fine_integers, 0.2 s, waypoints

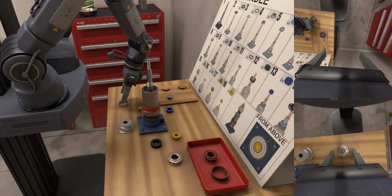R 328 -69 47, -36 0 -93, 1 100 0, 58. L 452 185 342, 0 0 -100, 0 100 0, 110. Base. Camera 337 -831 481, 9 85 -52, 99 -14 -5
32771,-6931,4719,-210,-27729,0,5759,45161,18502,34164,0,-31402,9,11000,0,0,0

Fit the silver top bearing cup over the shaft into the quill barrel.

32743,-7129,2119,-84,-27760,7,5759,45160,18447,34170,-1,-31412,6,11000,50,-50,12
